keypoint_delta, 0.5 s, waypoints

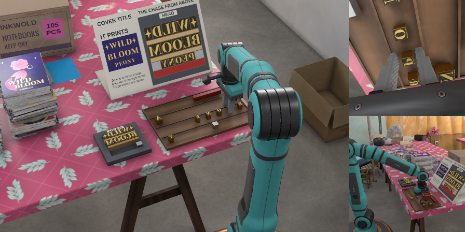R 182 1344 1561, 0 100 0, -40 0 92, 27. Camera 1378, 0 66 75, 100 1 0

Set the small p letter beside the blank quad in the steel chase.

R500502500496500512506500490
